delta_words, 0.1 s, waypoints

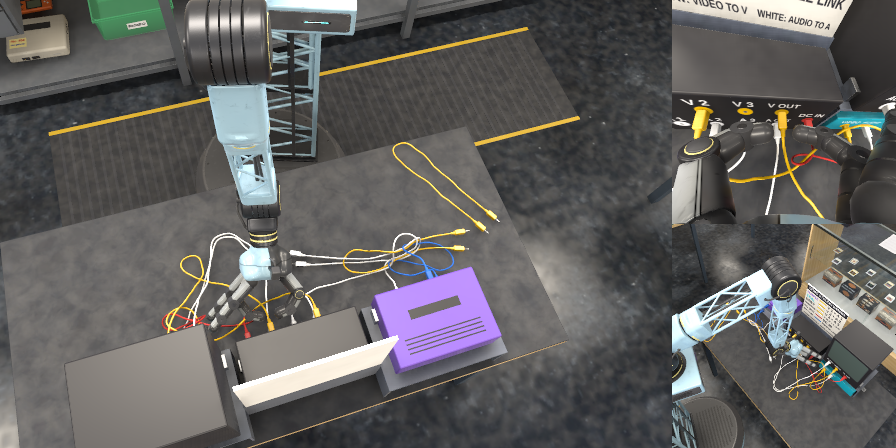R -76 1266 328, 7 62 -78, -97 -15 -21, 22, tips 0 -25 157, 30 126 156, 0 21 160, -30 126 156. Base. Camera 1374, 5 91 41, 100 -6 0

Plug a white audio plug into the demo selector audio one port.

R right 24 up 32 away 50 cw 20 open 6t500497500i500500500m500505500r500499501 B500500500
